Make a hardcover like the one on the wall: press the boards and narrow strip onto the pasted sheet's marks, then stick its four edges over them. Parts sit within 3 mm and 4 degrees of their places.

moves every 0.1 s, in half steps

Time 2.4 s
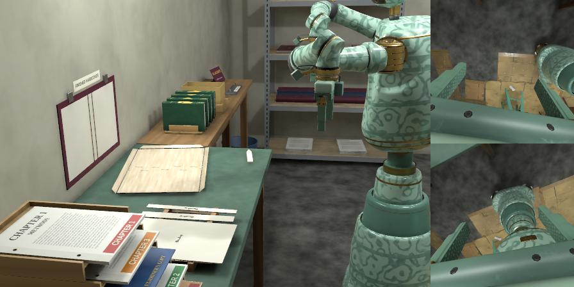C517 R598607782500600501536499593110e625544849 L577606624500600500535500593110e574571692

R504502501 L504502501
R503508499 L503508499
R503522499e498514499 L503522499e492512518
R503538499e496524499 L501538498e487522521
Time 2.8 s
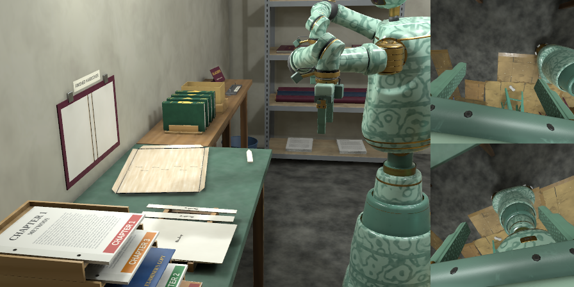C517 R598610782500600501536499593110e625544849 L577609624500600500535500594110e573572692

R503546499e493536502 L500544500e485530520
R503538499e493534502 L502536501e487526519
R507522498e496520501 L504522499e491512520
Re497508501 L507508498e494500517
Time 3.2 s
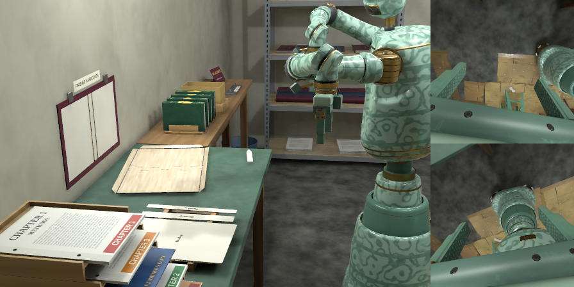C517 R598616782500600501536499593110e625548848 L576616624500600500535500593110e572576693

hold
hold
hold
hold
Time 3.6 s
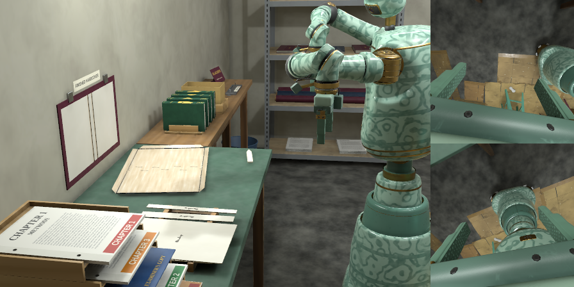C517 R598616782500600501536499593110e625548848 L577616624500600500535500593110e572576693

hold
B502502501
B505505502
B508507503
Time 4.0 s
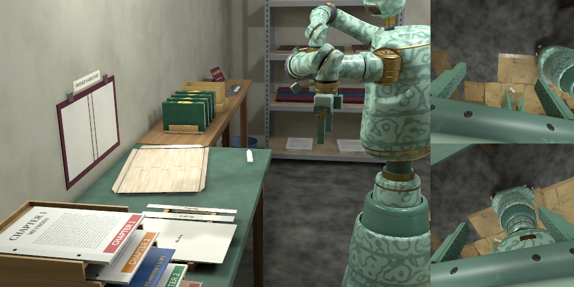C517 R597616782499600501536500593110e624548848 L576615624500600500535500594110e571576692

B511509504
B513511505
B515514505
B517516506
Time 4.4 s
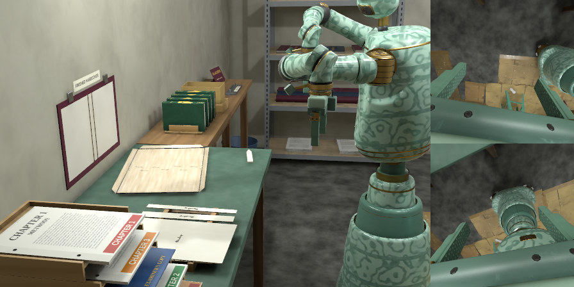C517 R590616778500600501535500594110e616548844 L571615620500600500534500594110e565576688

B519518507
B521519508
B523521509
B524522509
